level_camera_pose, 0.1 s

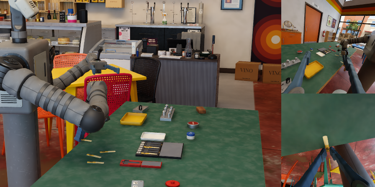R -280 648 1769, -36 93 11, -30 0 -95, 11. L -186 414 2185, 42 7 -91, -90 -5 -42, 124. Camera 659, 0 24 97, 100 0 0
R430662692464593511470500405011 L453604796542507409410495458124

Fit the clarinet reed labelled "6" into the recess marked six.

R433657691464593511470500405008
